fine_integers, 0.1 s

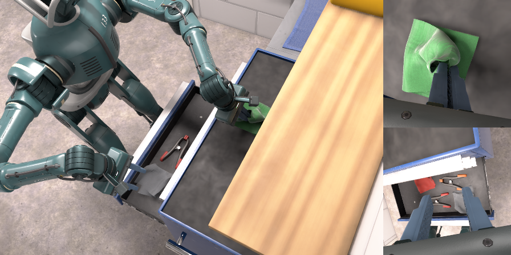R 470 -311 497, 27 33 -90, 2 -94 -34, 40. L 631 30 440, 29 31 -91, 0 -95 -33, 3. Base. Camera 886 -516 1417, -34 38 -86, 86 49 -12
46993,-31096,49699,-27712,410,-3875,3988,63147,2959,43969,-27815,675,-4073,269,0,0,0

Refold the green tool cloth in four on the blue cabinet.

46996,-31100,49692,-27709,409,-3874,3988,63144,2226,42590,-27707,699,-4030,474,-1,-1,-2
